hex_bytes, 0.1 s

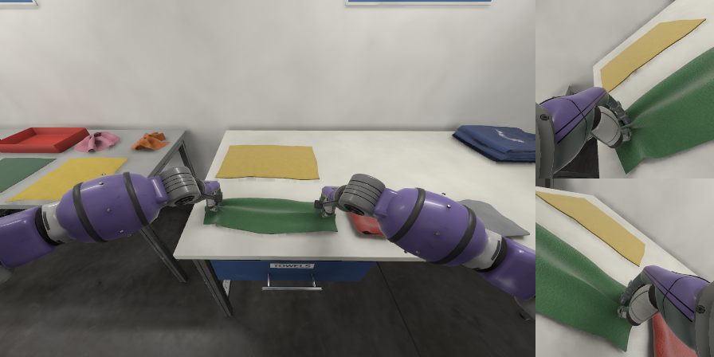R 183 455 366, 0 100 2, 5 -2 100, 1, tips 17 41 122, 21 58 125, 4 57 124, -13 54 122. L -173 458 394, 0 100 2, -6 2 -100, 6, tips 15 -40 122, 21 -61 125, 4 -60 125, -13 -57 122. Base. Head 0 40. Camera 1287, 0 65 76, 100 0 0

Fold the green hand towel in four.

7FE8157D1800800800FFF8008008008008008008008008008008008007FC7EF7D0800800800FF9800800800800800800800800800800800800800800800800800
